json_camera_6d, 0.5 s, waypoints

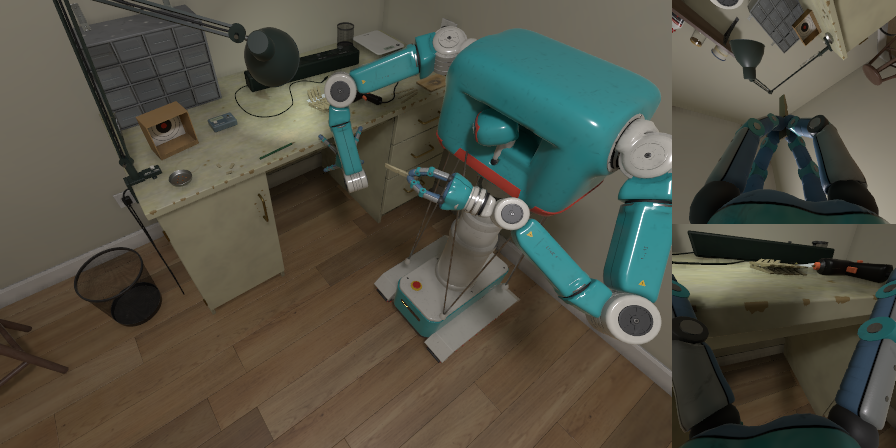R 20 -288 1333, -21 -67 71, 76 35 56, 126, tips 0 -105 99, 103 0 101, 0 103 102, -104 0 100. L 173 -105 798, -89 -39 23, -3 56 83, 3, tips 0 8 123, 5 0 122, 0 -9 123, -5 0 123. Camera 1540, 1 -64 -77
{"right": {"position": [0.020, -0.288, 1.333], "rotation": [0.618, -0.655, -0.434, 0.756, 0.345, 0.556], "gripper": 0.126, "thumb": [0.000, -0.105, 0.099], "index": [0.103, 0.000, 0.101], "middle": [0.000, 0.103, 0.102], "ring": [-0.104, 0.000, 0.100]}, "left": {"position": [0.173, -0.105, 0.798], "rotation": [0.450, -0.733, 0.510, -0.032, 0.558, 0.829], "gripper": 0.003, "thumb": [0.000, 0.008, 0.123], "index": [0.005, 0.000, 0.122], "middle": [0.000, -0.009, 0.123], "ring": [-0.005, 0.000, 0.123]}}

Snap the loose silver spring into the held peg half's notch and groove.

{"right": {"position": [0.020, -0.286, 1.335], "rotation": [0.618, -0.655, -0.434, 0.757, 0.345, 0.555], "gripper": 0.126, "thumb": [0.000, -0.107, 0.096], "index": [0.105, 0.000, 0.098], "middle": [0.000, 0.105, 0.098], "ring": [-0.106, 0.000, 0.099]}, "left": {"position": [0.173, -0.105, 0.798], "rotation": [0.450, -0.733, 0.510, -0.032, 0.558, 0.829], "gripper": 0.000, "thumb": [-0.001, -0.015, 0.106], "index": [-0.025, -0.005, 0.096], "middle": [-0.002, 0.028, 0.088], "ring": [0.030, -0.005, 0.089]}}
